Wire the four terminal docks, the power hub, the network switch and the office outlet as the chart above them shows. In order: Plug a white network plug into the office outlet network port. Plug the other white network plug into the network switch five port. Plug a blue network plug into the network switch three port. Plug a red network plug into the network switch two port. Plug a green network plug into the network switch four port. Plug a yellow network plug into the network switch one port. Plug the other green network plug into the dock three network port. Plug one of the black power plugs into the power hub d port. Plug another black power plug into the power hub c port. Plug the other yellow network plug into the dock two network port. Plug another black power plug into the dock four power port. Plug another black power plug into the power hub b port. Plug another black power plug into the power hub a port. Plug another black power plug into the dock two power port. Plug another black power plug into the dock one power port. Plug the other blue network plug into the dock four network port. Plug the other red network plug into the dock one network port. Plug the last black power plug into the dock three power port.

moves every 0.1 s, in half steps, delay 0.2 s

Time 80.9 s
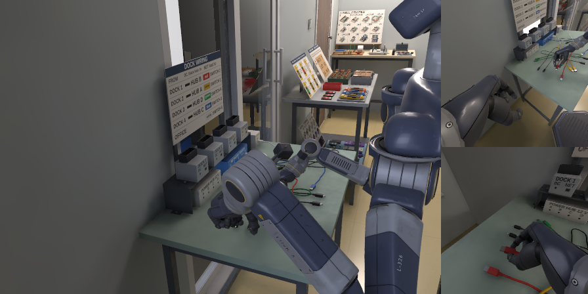C522 R538661503486582444403500524003t515533624i516558626m507545563r490542556l478542551e635655500 L509611404529593524563500423014t515474624i516432626m506457574r490459566l479461559e552619337

R496436588500546500500
R495448596500552500500t502515495i503484494
R495462600500554500500t502513496i502486495
R495474600500554500500
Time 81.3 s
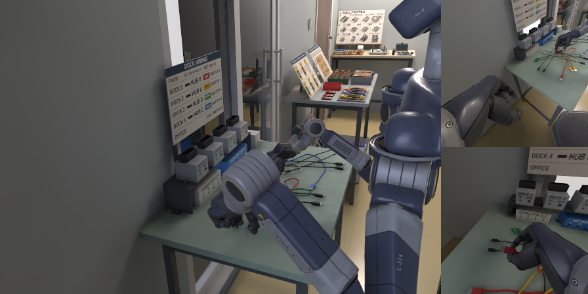C522 R536645521470582452415500553003t515533624i516558626m507545563r490543556l478542551e634652515 L509611405529593524563500423014t515474624i516432626m506457574r490459566l479461559e552619337

R495486602500556500500t502515495i502484494e489486529
R495494600502556500500t502518494i503481493e488486527
R493502600502554500500t502521493i504479491e482488522
R493510600500554500500t503524491i505476489e478488522
